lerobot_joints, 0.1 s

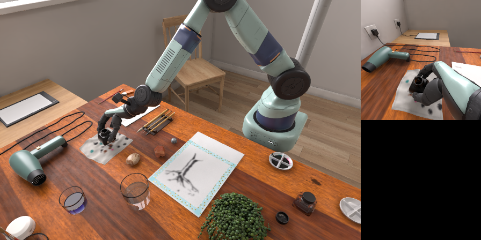R joints 58 45 18 98 43 -20 7, 509 -475 56, 63 -3 -77, -5 -100 0, 41, tips 16 18 124, 24 74 126, 7 74 125, -10 43 56, -22 42 51. Camera 776 118 601, -59 -49 -64, -62 79 -3
{"j1.pos": 58.3, "j2.pos": 45.3, "j3.pos": 17.6, "j4.pos": 97.6, "j5.pos": 42.7, "j6.pos": -19.6, "j7.pos": 7.2, "grip.pos": 42, "thumb_x.pos": 15.7, "thumb_y.pos": 18.3, "thumb_z.pos": 124.1, "index_x.pos": 24.1, "index_y.pos": 74.3, "index_z.pos": 125.5, "middle_x.pos": 6.5, "middle_y.pos": 73.6, "middle_z.pos": 125.1, "ring_x.pos": -10.3, "ring_y.pos": 42.9, "ring_z.pos": 56.1, "little_x.pos": -22.1, "little_y.pos": 42.3, "little_z.pos": 50.9}

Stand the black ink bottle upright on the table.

{"j1.pos": 58.6, "j2.pos": 49.8, "j3.pos": 17.8, "j4.pos": 94.1, "j5.pos": 41.0, "j6.pos": -20.7, "j7.pos": 7.6, "grip.pos": 27, "thumb_x.pos": 17.8, "thumb_y.pos": 38.4, "thumb_z.pos": 120.0, "index_x.pos": 23.6, "index_y.pos": 64.4, "index_z.pos": 123.6, "middle_x.pos": 6.2, "middle_y.pos": 63.5, "middle_z.pos": 122.2, "ring_x.pos": -10.6, "ring_y.pos": 42.3, "ring_z.pos": 55.9, "little_x.pos": -21.6, "little_y.pos": 41.9, "little_z.pos": 51.2}
